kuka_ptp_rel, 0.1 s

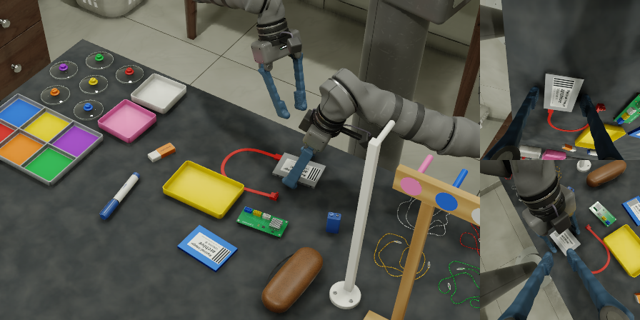R joints 53 32 -63 125 -148 103 -28, 411 1 135, 10 43 -90, 97 -23 0, 30. L joints 30 27 -46 114 86 -116 22, 442 58 18, 9 -30 -95, 96 28 0, 90. Camera 1415 740 1229, -53 -47 -71, -67 75 0

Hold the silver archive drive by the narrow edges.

L: GRIP(58.0)
